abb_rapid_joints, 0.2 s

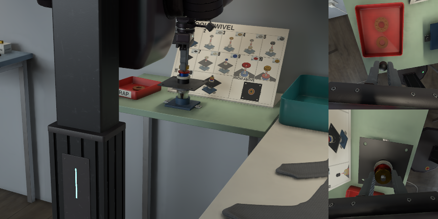R joints 106 12 -113 88 -71 17 64, 494 -21 146, 0 0 -100, -98 -21 0, 34. L joints 111 42 -117 100 -75 12 -52, 495 214 156, 0 0 -100, -32 -95 0, 17. Torso joints 735. Base. Camera -1122 -642 560, 87 37 -32, 40 -92 3
T_ROB_R: MoveAbsJ [106.4,11.9,-112.9,88.1,-70.8,16.5,63.6], vmax, fine, tool0;
T_ROB_R: g_MoveTo 34.2;
T_ROB_L: MoveAbsJ [110.8,41.9,-117.1,100.2,-74.6,12.3,-52.0], vmax, fine, tool0;
T_ROB_L: g_MoveTo 17.0;
Set_torso [734.7];
Set_base [0.0,0.0,0.0];

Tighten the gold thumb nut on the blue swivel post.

T_ROB_R: MoveAbsJ [106.4,11.5,-112.9,87.7,-71.2,16.6,90.5], vmax, fine, tool0;
T_ROB_R: g_MoveTo 24.0;
T_ROB_L: MoveAbsJ [110.7,41.8,-117.1,100.2,-74.5,12.2,-52.0], vmax, fine, tool0;
T_ROB_L: g_MoveTo 0.0;
